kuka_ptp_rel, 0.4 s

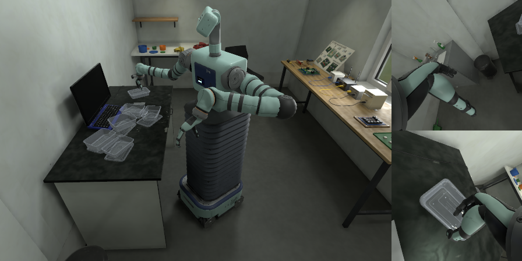R joints -7 48 49 66 51 -94 72, 177 -774 79, 3 22 -98, -9 -97 -22, 18, tips 5 10 102, 16 45 92, 6 37 56. L joints 38 91 -26 134 89 -84 83, 420 300 303, 0 0 -100, -100 0 0, 81, tips 13 10 103, 18 -89 104, 3 -90 105. Torso joints 279. Base. Camera 842 925 881, -49 -66 -57, -80 60 0

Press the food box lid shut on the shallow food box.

R: PTP_REL {A1 1.12, A2 1.30, A3 0.39, A4 -2.54, A5 1.87, A6 -1.50, A7 -1.29}
R: GRIP(21.6)
R: SET_thumb({thumb_x 0.9, thumb_y -3.1, thumb_z 0.8})
R: SET_index({index_x -0.5, index_y 5.9, index_z 5.2})
R: SET_middle({middle_x 0.0, middle_y -1.0, middle_z 4.5})
